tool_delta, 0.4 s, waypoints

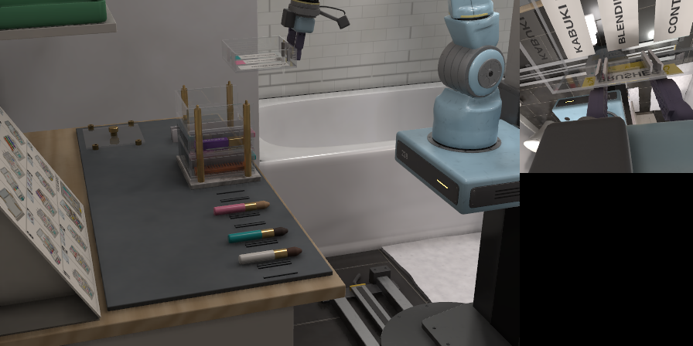R 76 413 1646, -16 99 -4, -27 0 96, 43. Base. Camera 665, 0 39 92, 100 1 0

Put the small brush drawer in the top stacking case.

R466444541500500500490
